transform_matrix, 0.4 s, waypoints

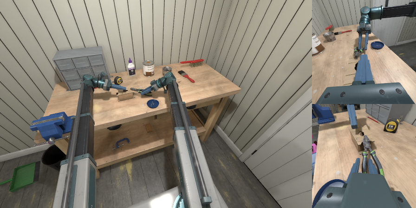R 801 -188 924, 33 76 -56, 88 -46 -10, 25. L 821 -59 976, -21 -92 -34, -98 22 0, 0. Camera 41 -28 1526, 69 -24 -68, -33 -94 0
right matrix: 0.331 0.884 0.329 0.801 0.465 -0.456 0.759 -0.188 0.821 -0.098 -0.563 0.924; gripper: 0.025
left matrix: -0.076 -0.975 -0.207 0.821 -0.331 0.220 -0.917 -0.059 0.940 -0.002 -0.340 0.976; gripper: 0.000

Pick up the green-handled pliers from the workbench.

right matrix: 0.331 0.884 0.329 0.801 0.466 -0.456 0.758 -0.188 0.821 -0.098 -0.563 0.919
left matrix: -0.076 -0.975 -0.206 0.821 -0.331 0.220 -0.917 -0.059 0.940 -0.002 -0.340 0.972
